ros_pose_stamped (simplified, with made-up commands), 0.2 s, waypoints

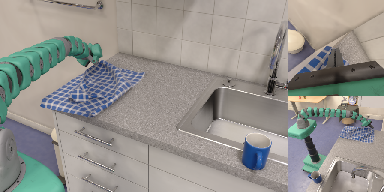R 919 345 38, 77 13 -63, 62 -38 69, 2. Camera -257 -625 713, 74 43 -51, 49 -87 -1
pose: {position: {x: 0.9192, y: 0.3453, z: 0.0378}, orientation: {x: 0.734, y: 0.525, z: 0.387, w: 0.190}}
gripper: {position: 0.0022}

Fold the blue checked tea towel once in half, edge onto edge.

pose: {position: {x: 0.9179, y: 0.3447, z: 0.0370}, orientation: {x: 0.733, y: 0.524, z: 0.390, w: 0.191}}
gripper: {position: 0.0046}
